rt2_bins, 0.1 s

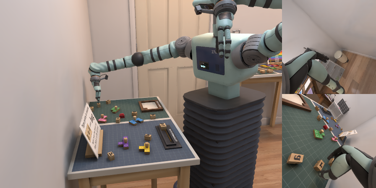R 569 -464 47, 10 -2 -99, 24 97 0, 26, tips 13 13 104, 12 66 105, 5 36 62. L 435 351 407, 0 1 -100, -64 -77 -1, 81, tips 13 10 103, 18 -89 104, 3 -90 105. Base. Camera 954 801 497, -46 -83 -31, -87 49 -4

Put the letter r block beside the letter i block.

0 128 129 128 128 128 128 174 128 128 128 128 128 128 128 128 128 128 128 128 128 128 128 0 128 128 128 128 128 128 128 128 128 128 128 128
